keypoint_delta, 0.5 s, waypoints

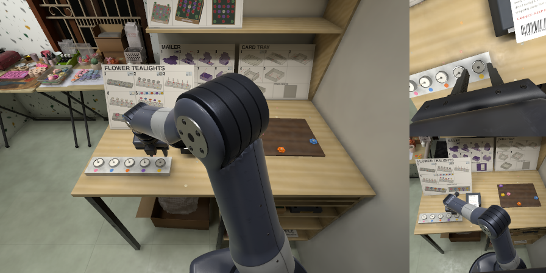R -175 543 452, 0 97 25, 100 0 -1, 44. Base. Head -6 45. Camera 632, 0 71 71, 100 0 0

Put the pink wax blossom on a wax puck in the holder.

R564447528504499505503499497 B500500500
